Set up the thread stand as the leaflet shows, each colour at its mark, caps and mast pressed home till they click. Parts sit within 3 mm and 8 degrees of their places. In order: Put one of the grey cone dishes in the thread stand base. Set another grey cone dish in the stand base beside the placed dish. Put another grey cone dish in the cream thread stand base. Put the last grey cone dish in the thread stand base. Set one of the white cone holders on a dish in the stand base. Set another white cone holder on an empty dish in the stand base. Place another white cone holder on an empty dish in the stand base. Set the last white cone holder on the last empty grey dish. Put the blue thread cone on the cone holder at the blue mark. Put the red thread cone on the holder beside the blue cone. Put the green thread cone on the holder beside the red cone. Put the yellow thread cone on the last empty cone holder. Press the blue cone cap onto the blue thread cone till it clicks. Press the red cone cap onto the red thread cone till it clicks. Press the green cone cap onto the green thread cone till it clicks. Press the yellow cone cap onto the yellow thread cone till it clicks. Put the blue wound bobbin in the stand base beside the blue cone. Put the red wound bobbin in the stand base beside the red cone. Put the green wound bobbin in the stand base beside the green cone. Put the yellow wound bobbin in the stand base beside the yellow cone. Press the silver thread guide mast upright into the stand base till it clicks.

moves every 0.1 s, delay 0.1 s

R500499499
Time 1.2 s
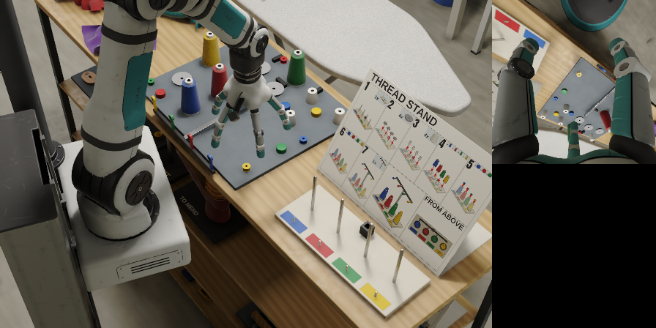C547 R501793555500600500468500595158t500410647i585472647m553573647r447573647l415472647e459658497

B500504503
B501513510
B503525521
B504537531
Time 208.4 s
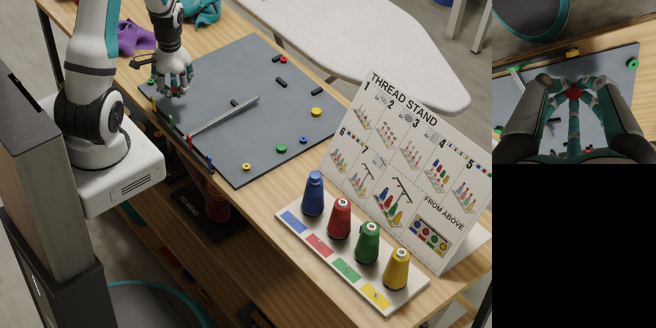C547 R454830627500600501552500585021t500479646i519494646m511514646r490514646l482494646e435682576

R536486461499497499500
R536487460500497499500
R536488460500497500500
R537488460499496500500
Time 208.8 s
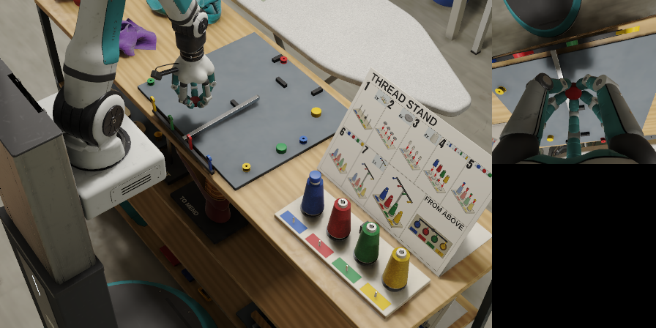C547 R471824608499600501548500588021t500479646i519494646m511514646r490514646l482494646e441676560

R537489460499496499500
R536489459499496499500
R537489460500496499500i483504490m490485490r510486490
R537489460500496499500
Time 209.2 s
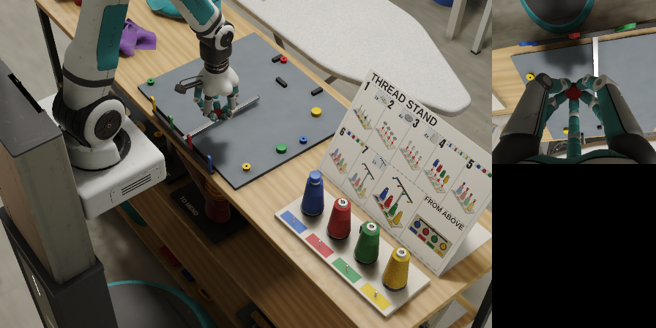C547 R487819592500600501542499591021t500479646i519493646m511514646r490514646l482494646e444673551

R537490459499496500500
R537490460499496500500
R538490460499496499500
R538489460499496499500
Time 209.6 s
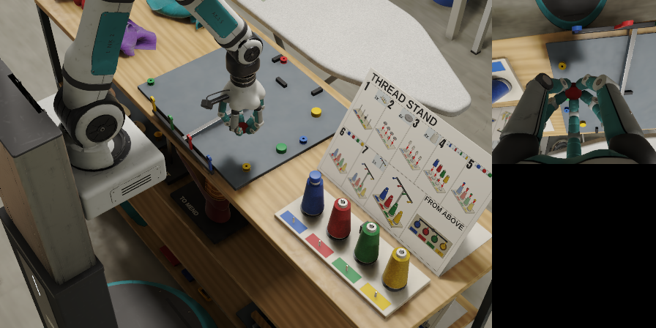C547 R503815575499600500537500593021t500479646i519493646m511514646r490514646l482494646e447673543

R538489460499496499500
R537490460500496499500
R537490460500496500500
R537490460499496500500
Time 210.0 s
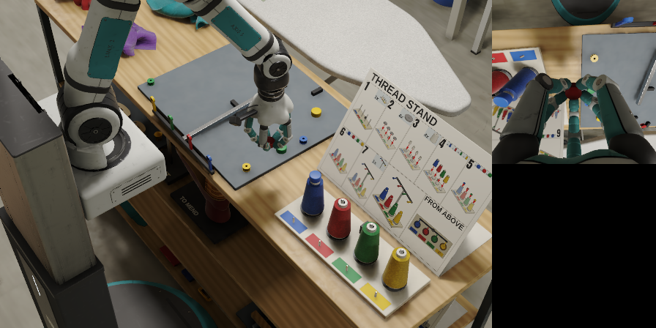C547 R517811560500600501532499595021t500479646i519493646m511514646r490514646l482494646e450673539

R537491460499497499500
R537491460499497499500
R537492460499497500500
R537493460500498500500
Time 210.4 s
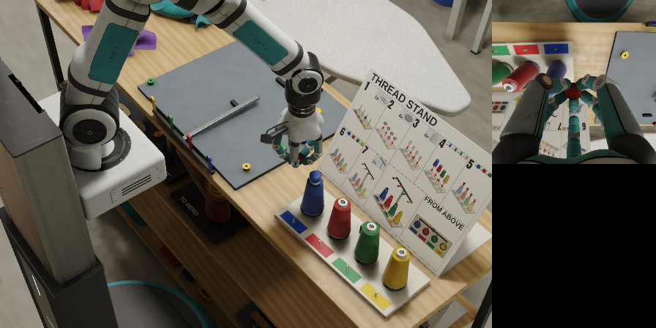C547 R535807541500600500527500596021t500479646i519493646m511514646r490514646l482494646e460677533

R537495460500499499500t500513493m490486490l517505490
R536497461499499499500
R531500465
R525504471
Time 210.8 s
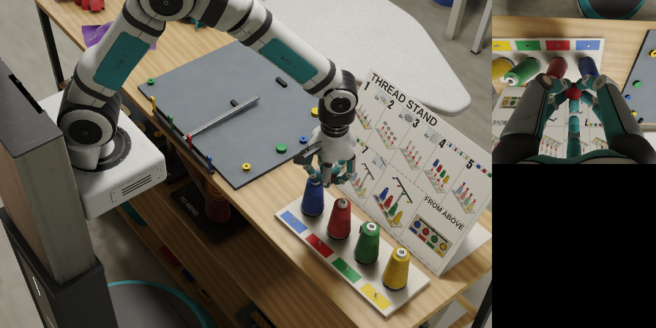C547 R550806525500600500525500597021t500479646i519493646m511514646r490514646l482494646e469682527

R516507481
R508508490
hold
hold
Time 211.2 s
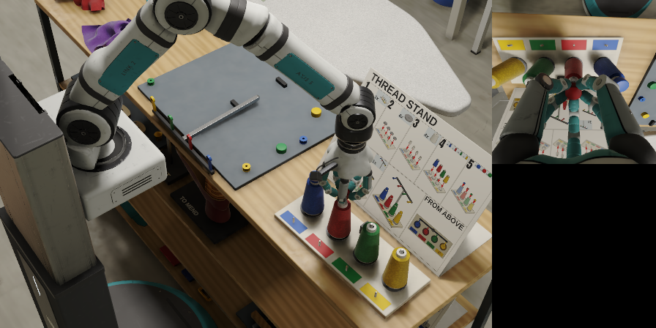C547 R555809520500600500525500597021t500479646i519493646m511514646r490514646l482494646e474685525

R499499500
hold
hold
hold
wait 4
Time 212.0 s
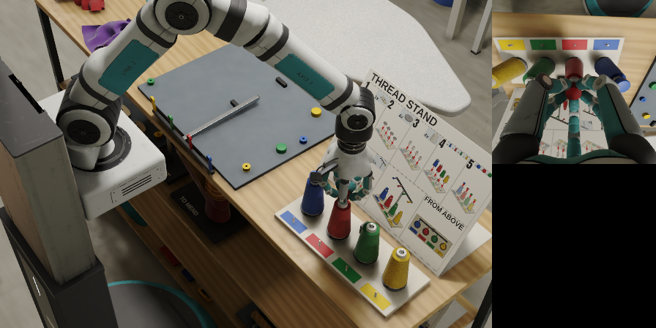C547 R555809520500600500525500597021t500479646i519493646m511514646r490514646l482494646e474685525

R498499501
R497499501
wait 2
Rr509486490l517504490
hold
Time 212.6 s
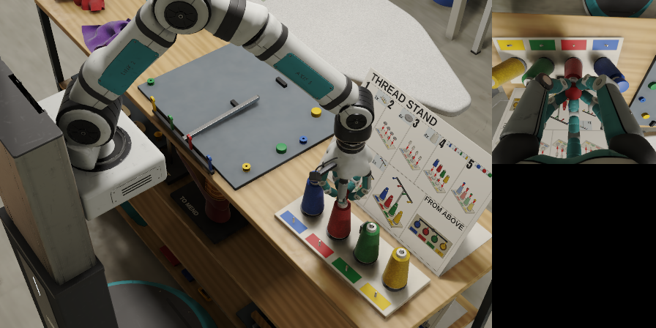C547 R555809520500600500525500597021t500479646i519493646m511514646r490514646l482494646e474685525

hold
hold
hold
R499503500
R500507500
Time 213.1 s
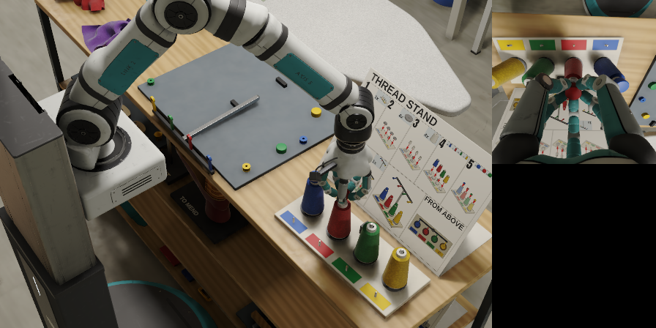C547 R555809520500600500525500597021t500479646i519493646m511514646r490514646l482493646e474685525

R500508500
R499508500
R498507500
R498505500
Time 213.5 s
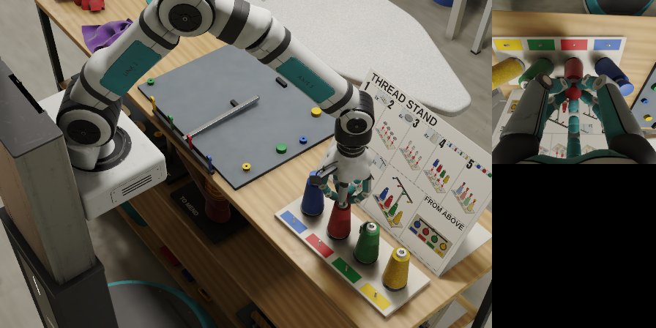C547 R555813520500600500525500597021t500479646i519493646m511514646r490514646l482493646e476687525

hold
R499500499
hold
hold
R499501499t500516491i479505488m487483488r512483488l521507488
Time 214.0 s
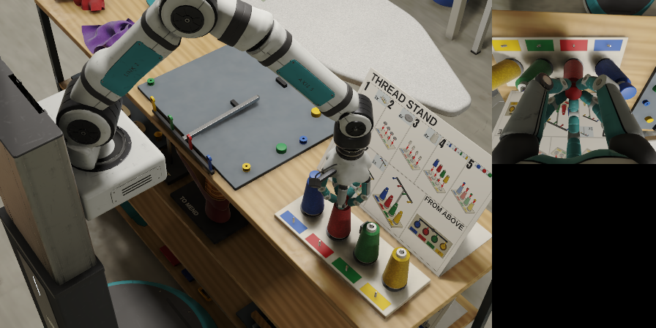C547 R555814520500600500525500597021t500479646i519493646m511514646r490514646l482493646e476687525

R499503500t500525483i468509476m480473475r520473476l532510476
R499505500t500530478i462511468m477468467r523469468l538512468
R499507500r523468468
R499509500l538512468
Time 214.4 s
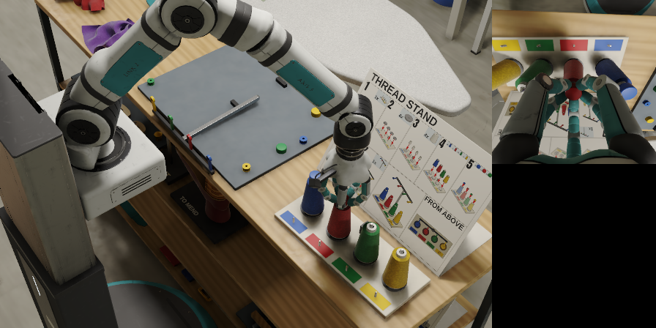C547 R555815520500600500525500597020t500480645i518494645m510514646r490513645l483494646e477687525

R499511500
R499513500t500528481i463512469m476468466r523468466l538513467
R499514500
R499513500
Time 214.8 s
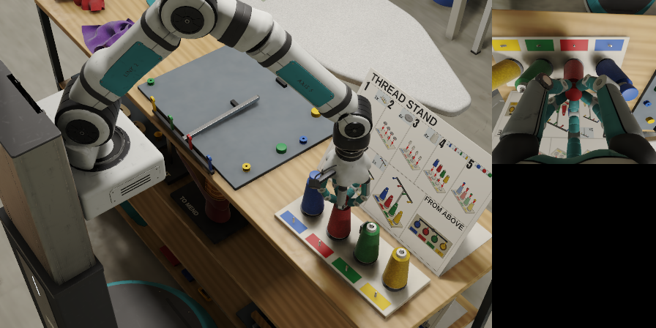C547 R555815520501600499525500597020t500480645i518494645m510514646r490514645l483494645e477688525

hold
hold
R499506499
R499503499
R499499499
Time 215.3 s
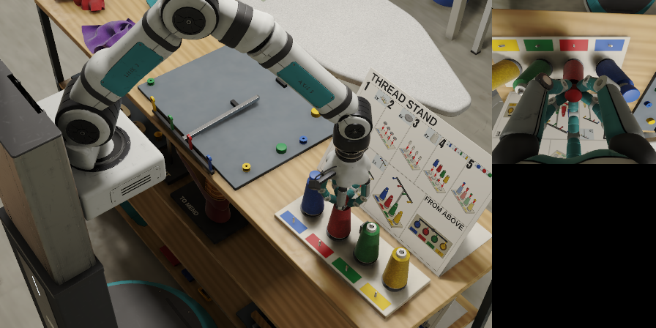C547 R555816520500600500525500597018t500480645i518496644m510512645r490512644l483496645e477688525

R499496499
hold
R499496499
hold
hold
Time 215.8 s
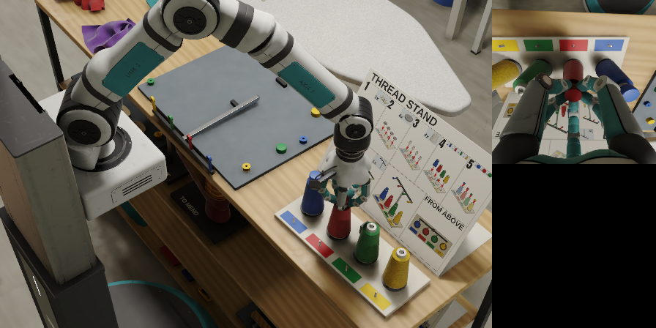C547 R555816520500600500525500597018t500480645i518496645m510513645r490512644l483495645e477688525

Rt500515491i479506487m486482486r513482486l521506486
Rt500499500i499500500m500499500r500499500l501500500
Ri501500500m500500499r499500500l499500500
Rm500500499
Rt500500499r500499499
Ri500500499m500499499r500499499l500500499
